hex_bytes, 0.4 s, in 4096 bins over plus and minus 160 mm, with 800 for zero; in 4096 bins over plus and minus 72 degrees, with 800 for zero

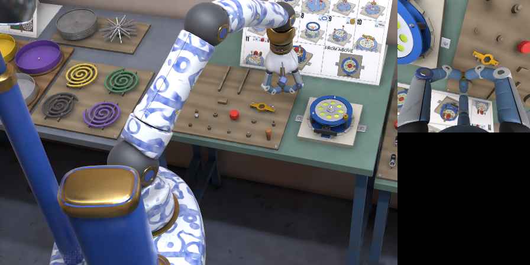R 104 1253 1370, 0 100 0, -85 0 53, 8, tips 0 -12 131, 10 5 132, -11 6 132. Base. Camera 1317, -7 71 70, 99 10 0

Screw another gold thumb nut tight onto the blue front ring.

6963458058027FE3C7FFF800800800800800800800800800800800800
